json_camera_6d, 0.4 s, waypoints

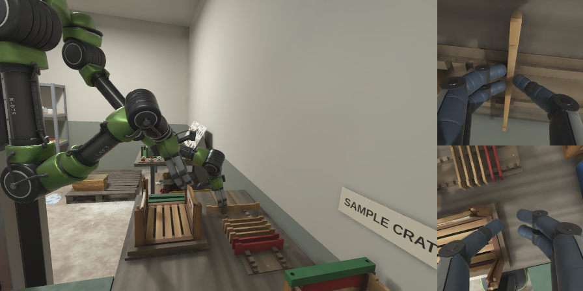R -92 101 617, 40 89 23, 9 21 -97, 18, tips 0 -18 146, 12 17 146, -12 17 146. L 12 268 980, 21 96 20, -24 -14 96, 7, tips 0 12 143, 12 -13 145, -12 -12 145. Base. Camera 490, 6 -98 -18
{"right": {"position": [-0.092, 0.101, 0.617], "rotation": [0.914, -0.407, -0.001, 0.092, 0.208, -0.974], "gripper": 0.018, "thumb": [0.000, -0.018, 0.146], "index": [0.012, 0.017, 0.146], "middle": [-0.012, 0.017, 0.146]}, "left": {"position": [0.012, 0.268, 0.980], "rotation": [-0.947, 0.249, -0.202, -0.243, -0.143, 0.960], "gripper": 0.007, "thumb": [0.000, 0.012, 0.143], "index": [0.012, -0.013, 0.145], "middle": [-0.012, -0.012, 0.145]}, "base": [0.000, 0.000, 0.000]}

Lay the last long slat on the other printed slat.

{"right": {"position": [-0.092, 0.101, 0.617], "rotation": [0.913, -0.407, -0.001, 0.092, 0.209, -0.974], "gripper": 0.018, "thumb": [0.000, -0.018, 0.145], "index": [0.012, 0.017, 0.146], "middle": [-0.012, 0.017, 0.146]}, "left": {"position": [0.012, 0.275, 0.981], "rotation": [-0.947, 0.249, -0.202, -0.242, -0.142, 0.960], "gripper": 0.001, "thumb": [0.000, 0.006, 0.142], "index": [0.012, -0.008, 0.144], "middle": [-0.012, -0.007, 0.144]}, "base": [0.000, 0.000, 0.000]}
